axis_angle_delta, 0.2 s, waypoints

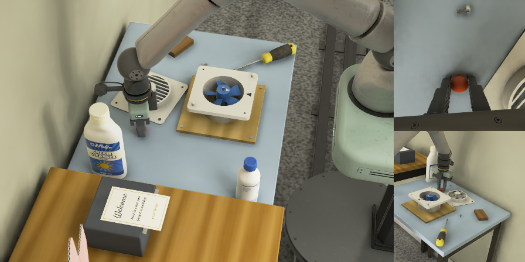R 619 159 750, 0 0 -100, 32 -95 0, 25. Camera 278 1111 1932, 13 -63 -77, -98 -20 0

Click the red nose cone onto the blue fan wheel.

position: -0.1 -0.1 1.5; gripper: 0.0
